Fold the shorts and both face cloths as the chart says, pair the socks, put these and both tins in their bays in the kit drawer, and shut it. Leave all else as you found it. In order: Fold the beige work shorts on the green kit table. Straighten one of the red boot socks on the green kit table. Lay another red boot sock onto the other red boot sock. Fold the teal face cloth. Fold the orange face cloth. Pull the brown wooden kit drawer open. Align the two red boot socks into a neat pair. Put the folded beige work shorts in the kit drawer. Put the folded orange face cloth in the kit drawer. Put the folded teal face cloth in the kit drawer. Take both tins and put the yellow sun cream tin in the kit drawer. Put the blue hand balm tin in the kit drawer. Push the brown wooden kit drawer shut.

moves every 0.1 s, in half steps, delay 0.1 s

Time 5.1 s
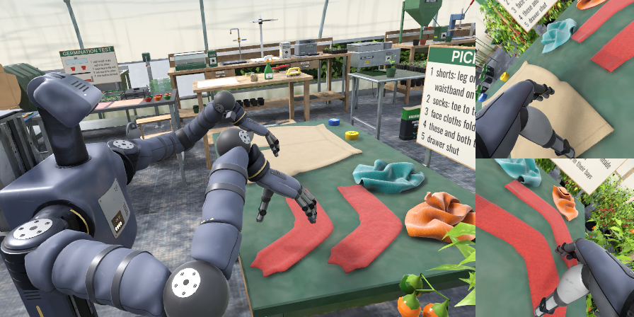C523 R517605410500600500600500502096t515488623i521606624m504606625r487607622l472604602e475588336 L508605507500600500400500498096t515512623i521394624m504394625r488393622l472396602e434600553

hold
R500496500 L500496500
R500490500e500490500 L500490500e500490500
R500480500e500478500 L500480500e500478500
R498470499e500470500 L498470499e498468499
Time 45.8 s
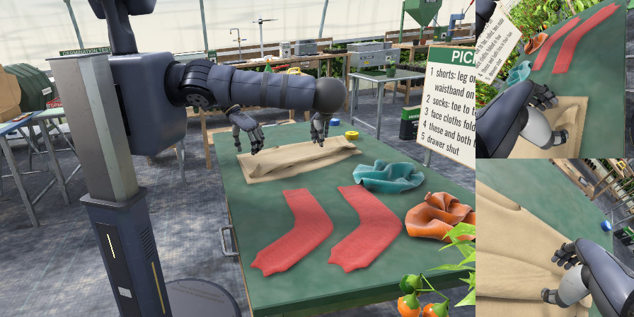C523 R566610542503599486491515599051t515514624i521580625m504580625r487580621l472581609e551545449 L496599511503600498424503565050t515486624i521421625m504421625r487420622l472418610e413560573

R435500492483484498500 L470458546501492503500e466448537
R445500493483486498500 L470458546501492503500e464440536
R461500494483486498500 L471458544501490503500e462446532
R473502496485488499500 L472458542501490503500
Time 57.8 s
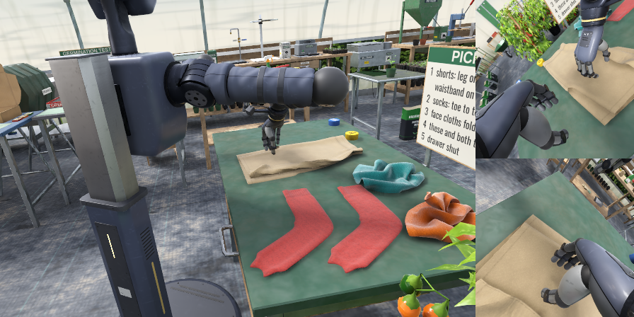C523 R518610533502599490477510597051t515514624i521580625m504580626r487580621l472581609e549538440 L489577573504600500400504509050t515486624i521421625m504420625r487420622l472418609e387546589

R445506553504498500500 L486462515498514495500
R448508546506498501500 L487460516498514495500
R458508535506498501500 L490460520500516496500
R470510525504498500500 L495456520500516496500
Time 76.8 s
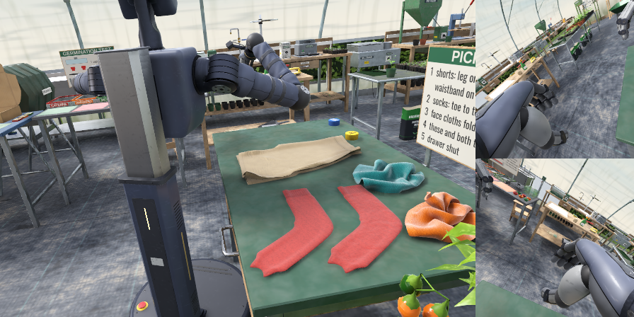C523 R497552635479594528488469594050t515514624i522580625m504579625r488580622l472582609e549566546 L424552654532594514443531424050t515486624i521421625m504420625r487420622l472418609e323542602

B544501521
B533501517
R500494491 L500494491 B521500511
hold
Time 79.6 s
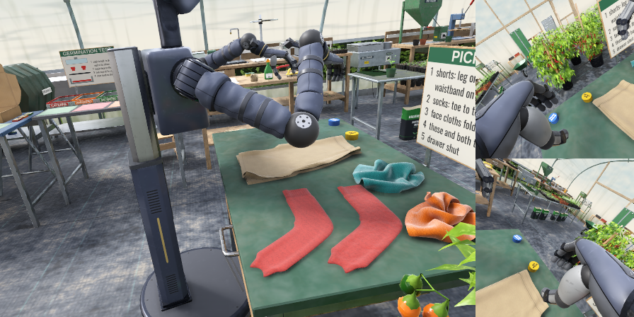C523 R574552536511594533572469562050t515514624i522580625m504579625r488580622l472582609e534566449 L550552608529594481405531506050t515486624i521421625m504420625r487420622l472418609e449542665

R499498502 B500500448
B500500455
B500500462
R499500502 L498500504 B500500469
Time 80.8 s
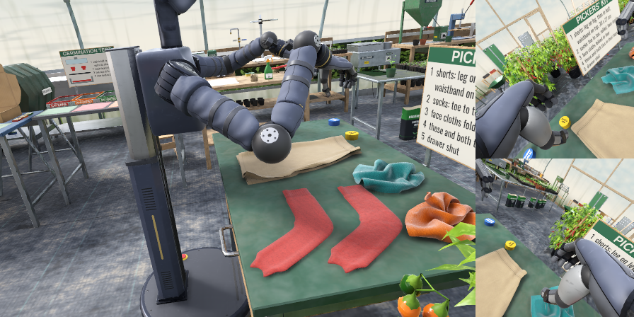C523 R572552505518594530584469545050t515514624i522580625m504579625r488580622l472582609e512566426 L564552580525594475409531526050t515486624i521421625m504420625r487420622l472418609e481542657

R520518514498500504500t500497500i499503500m500503500r500503500l500503500 L525518495t500503500i500497500m500497500r500497500l500497500
R534530526499500506500 L542530492501502507500
R542540532498500508500 L553540488502502510500
R546548537496500509500 L556548486502502510500
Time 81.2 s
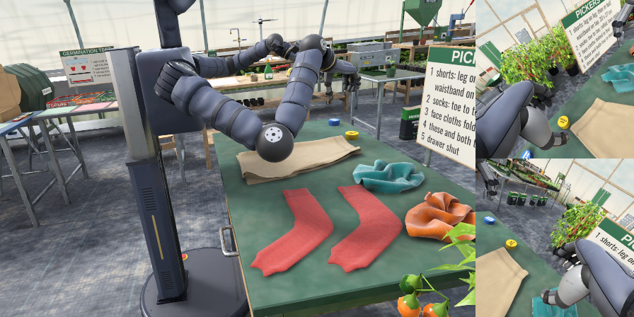C523 R577557510515595529585473546055t515512624i521582625m504582625r487583622l472584609e514567430 L571557579521595475408527527055t515488624i521418625m504418625r487417622l472415609e485543654

R546552537496502509500 L557552484502502510500
R544554538496502509500 L553554484502502510500
R542554537497500510500 L550556485502500510500
R538556535497500510500 L547556483502500510500
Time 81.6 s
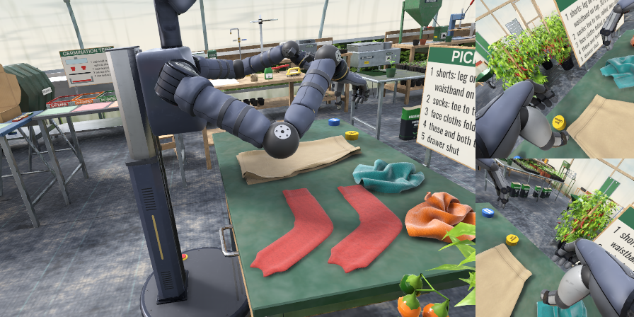C523 R587568518507596525587481546056t515512624i521582625m504582625r487583622l472585609e519569439 L582568576512596476406519529056t515488624i521418625m504418625r487417622l472415609e494547647

R536558536497502510500 L543558481502502510500
R532560534496502509500 L538560481502502510500
R530562533496500509500 L536560482502502510500e528512462
R526562533497500510500 L531562482504502511500e529508461
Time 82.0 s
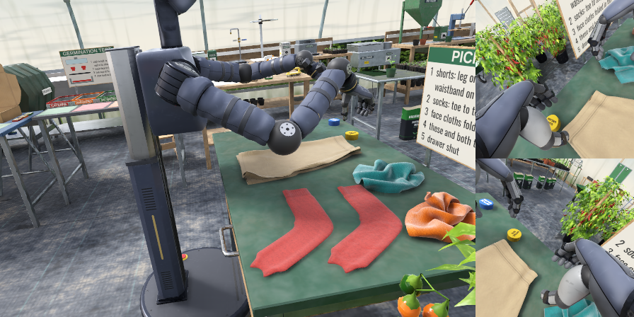C523 R595582525500597523588489546056t515512624i521582625m504582625r487583622l472585609e522570449 L592582572504597477405511530056t515488624i521418625m504418625r487417622l472415609e502551638

R524562532496502509500 L527562482504500511500
R522564531496502509500 L523564480504500509500
R519566530496500509500 L520566479504502509500
R515566528496500509500 L516566481504502511500
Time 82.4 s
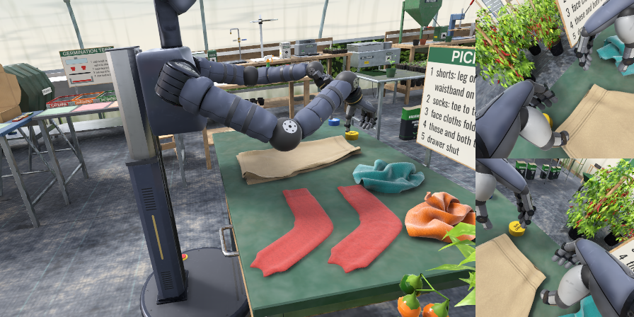C523 R600596532492598520589498546056t515512624i521582625m504582625r487583622l472585609e524572459 L597596568495598480405502531056t515488624i521418625m504418625r487417622l472415609e508554628

R513560524496500509500 L513562482503500508500
R509546518 L510548485502500505500
R504530513496500503500 L505532489502500505500
R501516507 L501514494
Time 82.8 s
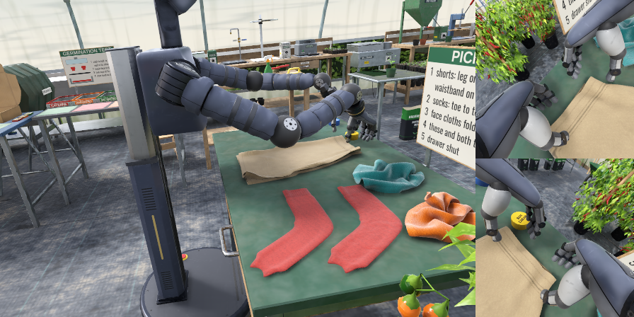C523 R602608537486598517589504546056t515512624i521582625m504582625r487583622l472585609e525572468 L600608564489598482405495532056t515488624i521418625m504418625r487417622l472415609e511558619

hold
R500500500
hold
hold
hold
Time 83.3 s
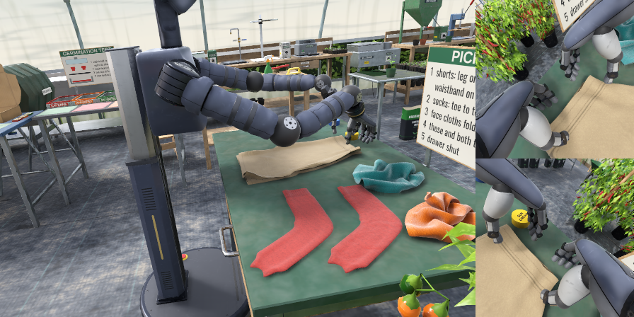C523 R602609538486598516589505546056t515512624i521582625m504582625r487583622l472585609e525572469 L600609564488598482405494532056t515488624i521418625m504418625r487417622l472415609e512559618

R500504500 L502504501
R502510501 L502510501
R502518501 L500518500
R502524501 L500524500
R502528501 L501528498
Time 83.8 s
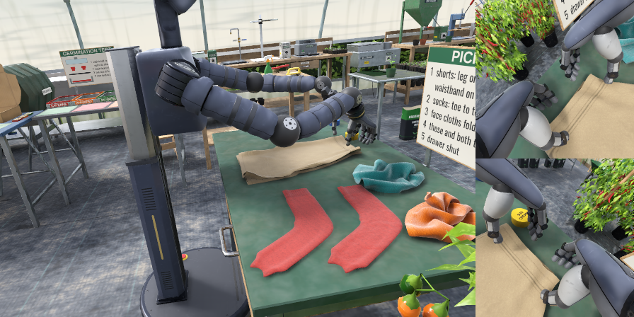C523 R603612538486598516589505546056t515512624i521582625m504582625r487583622l472585609e525573470 L600611564488598482405495532056t515488624i521418625m504418625r487417622l472415609e512560617

R501528503 L501528498
R500528500 L500526500
R500524500 L499524502
R500518500 L500520500
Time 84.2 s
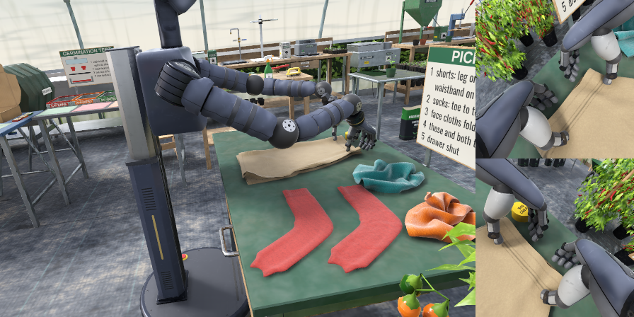C523 R603618538486598516589505546056t515512624i521582625m504582625r487583622l472585609e524575471 L600617564488598482405495532056t515488624i521418625m504418625r487417622l472415609e511562615

R500512500 L500514500
R500506500 L500506500
hold
hold
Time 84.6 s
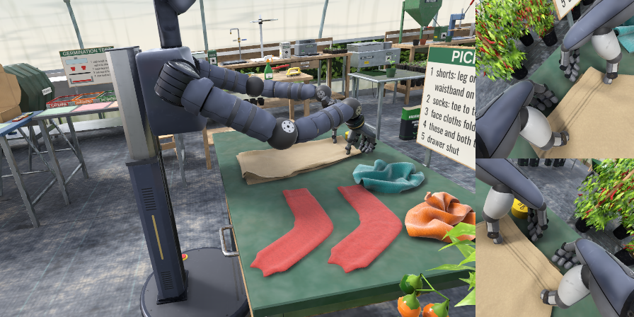C523 R603620538486598516589505546056t515512624i521582625m504582625r488583622l472585609e524575472 L600620564489598482405495532056t515489624i521418625m504418625r487417622l472415609e511564615

R497504501t500506500i500495500m500495500r500495500l500494500 L497504501t500494500i500505500m500505500r500505500l501504500
R496504500 L495504502
R494504499i500495500r500495500l500494500 L492504503i500505500m500505500r500505500l500504500
R493504496t500504500i500495500m500496500r500495500l500494500 L492504503t500496500i500505500m500505500r500505500l500503500
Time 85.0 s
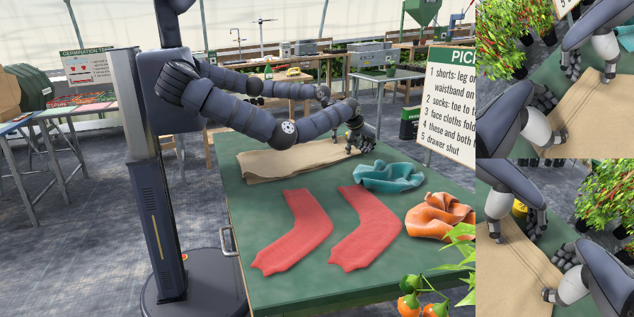C523 R603620538487598516589505546047t515516624i521578625m504578625r488579622l472579609e523576472 L600620564489598482405495532048t515485624i521422625m504422625r487421622l473419609e511564615

R493504496t500504500m500496500r500495500l500494500 L494504504t500496500m500505500r500505500l500504500
R493502496i500496500m500496500r500495500l500494500 L494504504t500496500i500505500m500505500r500505500
R493502496t500504500i500496500m500496500r500495500l501494500 L492504503t500496500i500504500m500505500r500505500l500504500
R495502497t500504500i500496500m500496500r500495500l501495500 L492504503t500496500i500504500m500505500r500505500l500504500
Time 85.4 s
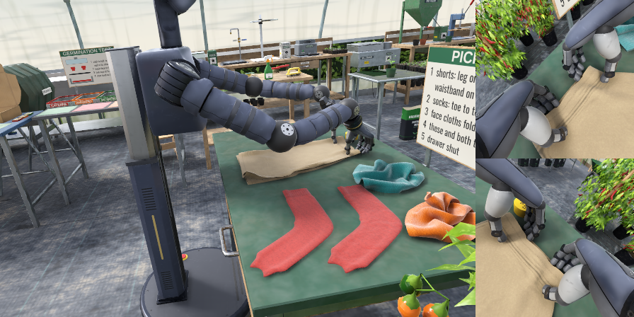C523 R601620538487598516589505546039t515520624i521573625m504574625r488573622l472572609e523577470 L598620564489598482405495532038t515480624i521427625m504428625r488426622l473423609e510564617

R494502499t500504500i500496500m500496500r500495500l500495500 L491504504t500496500i500504500m500505500r500505500l500504500e496494512
R494502499t500504500i500496500m500496500r500495500l500495500 L491502504t500496500i500504500m500505500r500505500l500504500
R494502499t500505500i500496500m500496500r500495500l500495500 L491502504t500496500i500505500m500505500r500505500l500504500
R494502499t500505500i500496500m500496500r500495500l500495500 L494504504t499496500i500505500m500505500r500505500l500504500
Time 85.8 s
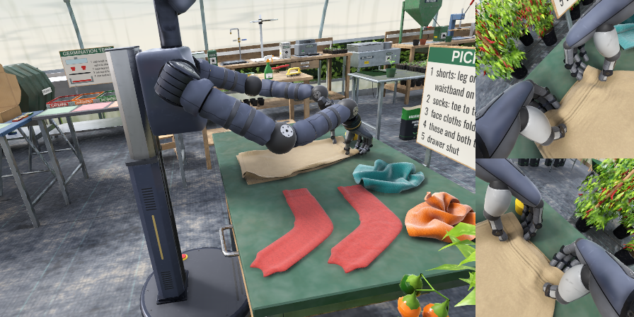C523 R600620537486598516589505546031t515524624i521569625m504570625r488567621l472565609e522578469 L597620565489598482405495532029t516476624i521432625m504433625r488433622l473428609e509563619

R493502496t500505500i500495500m500496500r500495500l500495500 L494504504t499496500i500505500m500505500r500505500l500505500
R495502497t500505500i500495500m500496500r500495500l500495500 L494502504t499495500i500505500m500505500r500505500l500505500
R495502497t500505500i500494500m500496500r500495500l500495500 L494504504t499495500i500506500m500506500r500505500l500506500
R495502497t500505500i500494500m500496501r500495500l500495500 L493504505t499494500i500506500m500506500r500505500l500506500
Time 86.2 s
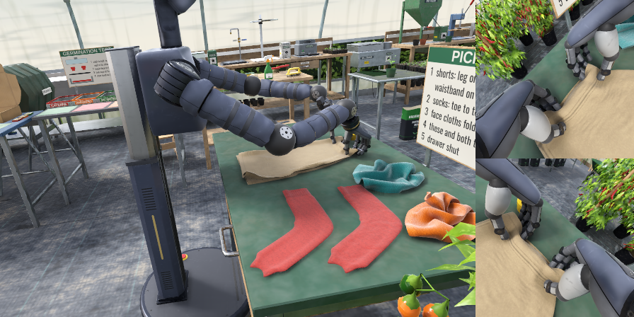C523 R598621537486598516589505546021t515529625i521565626m504566625r488561622l472559609e522578468 L596620565489598482405495532021t516472625i521437626m504437626r488439622l472434610e509564620

R495502497t500506500i500493500m500496501r500495500l500495500 L491504504t499494499i500507499m500507499r500505500l500506500
R495502497t499506500i500492499m500495500r500495500l500495500 L493504505t499493499i500508499m500507499r500506500l500506500
Rt499507499i500491499m500494499r500495500l500495500 Lt499493499i500508499m500507499r500506500l500506500
Rt499507499i500491499m500494499r500495500l501496500 Lm500507499r500506500l500506500
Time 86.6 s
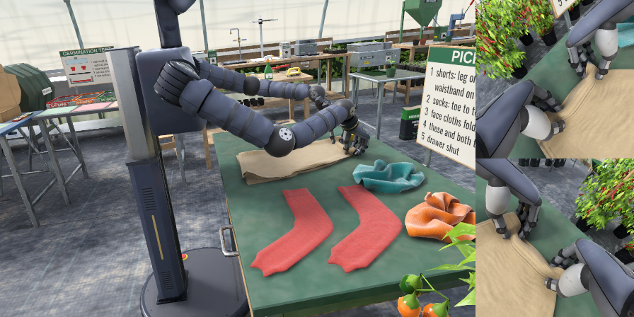C523 R597620537486598516589505546011t516534625i521560626m504561626r488555622l472552609e521579467 L594620566489598482405495532011t516469625i522442626m504443626r488445622l472442610e508564622

Rt499507499i500492499m500494500r500495500 Lt499498499i499503499m500507499r500506500l500506500
Ri500496499m500495500r500495500 Lt499498499m500507499r500505500l500506500
Rt499504499m500495499l500499500 Lm500508499
Rt499502499m500494499 Lt500483495i499510497m501505497
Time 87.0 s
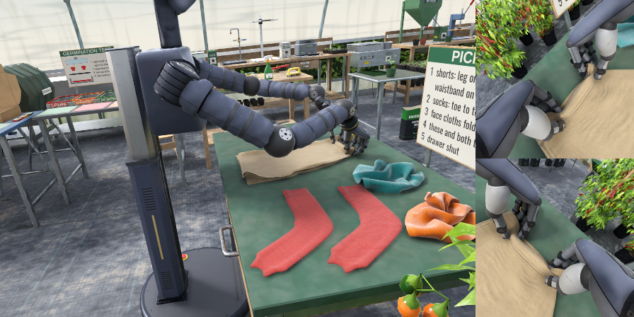C523 R597620537486598516589505546004t516537625i522557627m504555626r488548622l473549609e521579467 L594620565489598482405495532009t516469625i521443626m504448627r487452622l472449610e508564622

Rm500495500 Lt502469488i499518493m501508495
Rm500495500 Lt504459479i498523489m501511492
Rm500495500 Lt503463480m501511493
Rt500517495i499488496m500497498 Lm502511494
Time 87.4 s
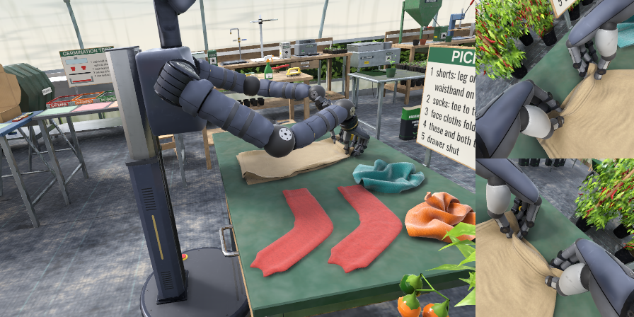C523 R597620537486598516589505546003t516536625i522558627m504550626r488547622l473549609e521579467 L594620566488598482405495532000t518461623i523445626m502450625r487453622l472451610e508564622

Rt502531486i498480492m500494495 L499504502t503466482i496523490
R498494499t504541478i497474488m501491493 L497496501i496523489
R496484498m501490494 L495488502
R495472497 L493474501t502466482i496525489m500512494
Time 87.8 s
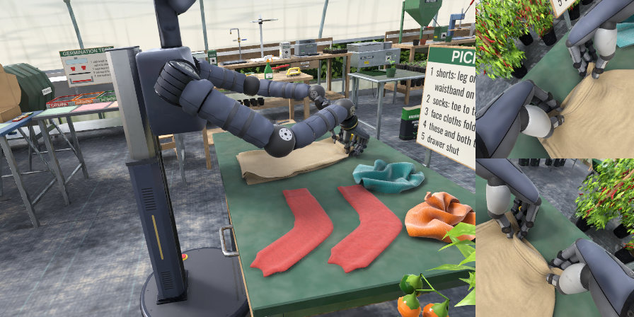C523 R597620537486598516589505546000t516541624i522557627m504550625r488547622l473549609e521579467 L594620566488598482405495532000t519460623i523445626m505450626r487453622l472451610e508564622

R490462497e506488483 L490462502t502466481
R486456497 L487454500t502465481
R484454496t504534480 L483454498t503464481i497527488m503511494
R481454497 L480454499
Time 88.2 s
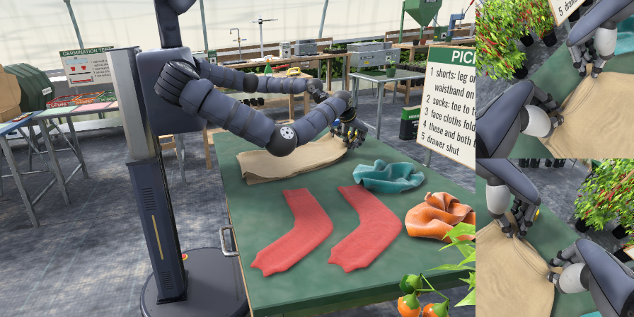C523 R594612536486598516589505546000t516543623i523557627m502549624r488547622l473549609e522577464 L591611565488598482405495532000t518460623i522445627m502452625r487453622l472451610e507561625

R479454496 L479454498t503464480m502512493
R475454496 L476456499
R473456496 L472458497
R473460496 L470460496
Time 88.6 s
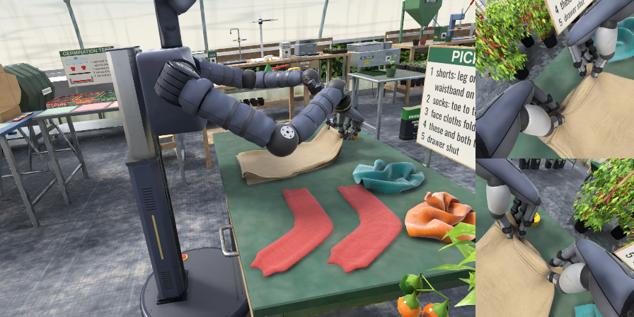C523 R589602536486598516589505546000t516543623i523557627m502549624r488547622l473549609e522576460 L586602565489598482405495532000t519460624i522445627m506450626r487453622l472451610e505558630

R471462495 L470462496
R469464496 L470464498e492480521
R467466495 L466466496
R462468495 L464468495
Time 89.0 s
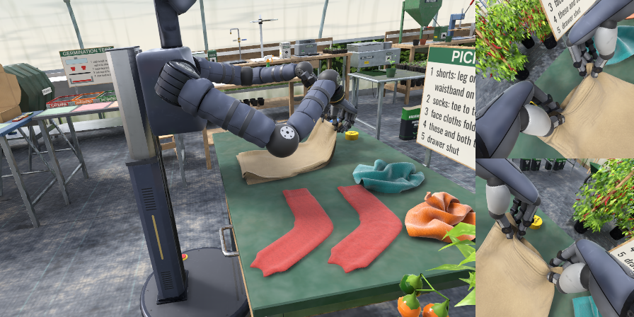C523 R583594535486598516589505546000t516544623i523557627m502549624r488547622l473549609e522575457 L580594564489598482405495532000t519460624i522445627m506450626r487453622l472451610e503554634

R462468495 L462468495
R462472495 L462472496
R464476495 L463476497
R470484496 L470482496
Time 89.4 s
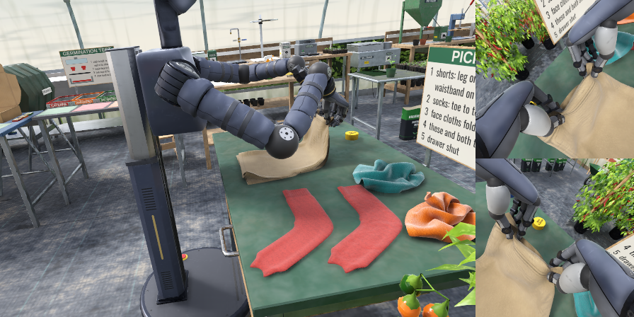C523 R575587534486598516589505546000t516544623i523557627m502549624r488547622l473549609e521575454 L571587563489598482405495532000t519460624i522445627m506450626r487453622l472451610e501552638

R479488496 L479488496
R490494497 L489494499
hold
hold
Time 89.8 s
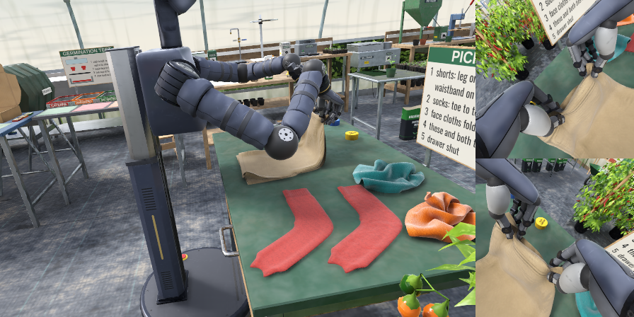C523 R571585533486598516589505546000t516544623i523557627m502549624r488547622l473549609e521575452 L568585562488598482405495532000t519460624i522445627m506450626r487453622l472451610e499551640

hold
hold
B499500500
B491500500
B477500500
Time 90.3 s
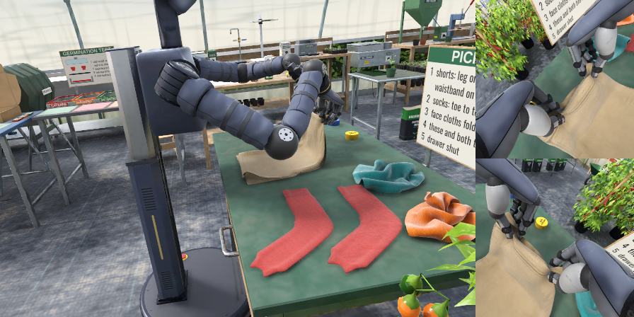C523 R571585533486598516589505546000t516544623i523557627m502549624r488547622l473549609e521575452 L568585562488598482405494532000t519460624i522445627m506450626r487453622l472451610e499551640

B463500500
R487492498501500498500 B452500500
R486492497 B446500500
B445500500
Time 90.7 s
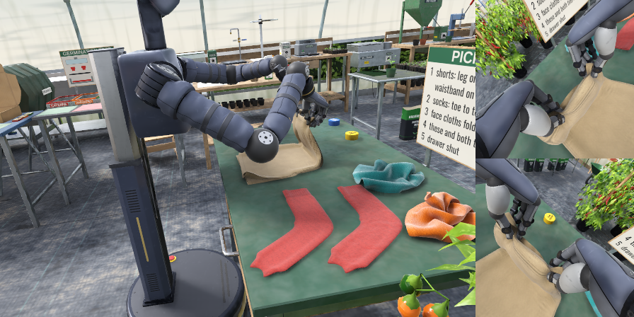C523 R554586531486598516589505546000t516544623i523557627m502549624r488547622l473549609e506575451 L550585560488598482405494532000t519460624i522445627m506450626r487453622l472451610e485551639

B451500500
B463500500
B477500500
hold
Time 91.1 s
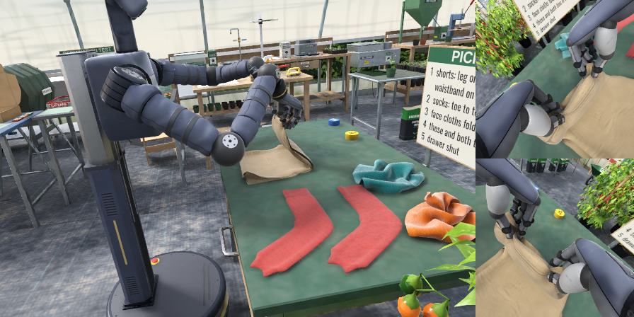C523 R533585529486598516589505546000t516544623i523557627m502549624r488547622l473549609e485575448 L530585558489598482405495532000t519460624i522445627m506450626r487453622l472451610e464551636

hold
hold
hold
hold
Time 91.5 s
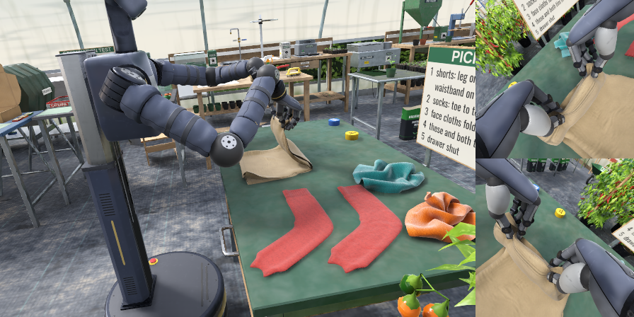C523 R534586529486598516589505546000t516544623i523557627m502549624r488547622l473549609e483575448 L531586558488598482405494532000t519460624i522445627m506450626r487453622l472451610e462551636

hold
R500500500
hold
hold
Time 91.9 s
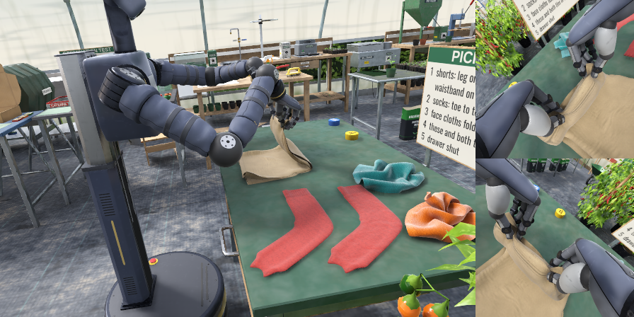C523 R533585529486598516589505546000t516544623i523557627m502549624r488547622l473549609e483575448 L530585558488598482405495532000t519460624i522445627m506450626r487453622l472451610e462551636

hold
hold
hold
L500500500
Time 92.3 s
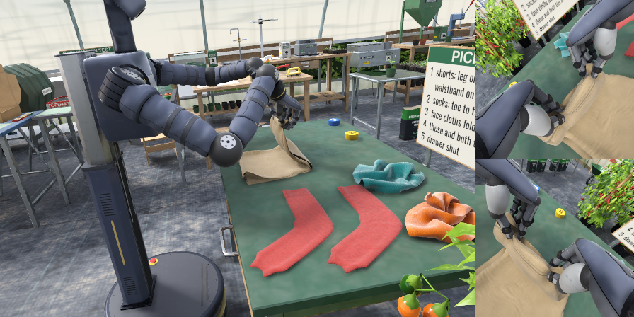C523 R533585529486598516589505546000t516544623i523557627m502549624r488547622l473549609e483575448 L530585558488598482405495532000t519460624i522445627m506450626r487453622l472451610e462551636

hold
R496500498 L496502500
R487504496502500496500 L487504498499500497500
R476510495503500495500 L478510496498500495500
